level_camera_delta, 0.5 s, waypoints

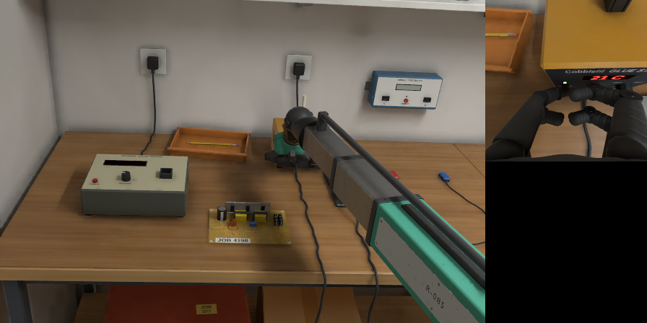R 167 708 1410, -4 77 64, 100 0 6, 0, tips 0 0 147, 18 11 108, -18 11 108, -18 -11 108. Camera 756, 3 46 89, 100 -6 0

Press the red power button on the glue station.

R502500478500500500500t500500500i500501500m500500501r500500500
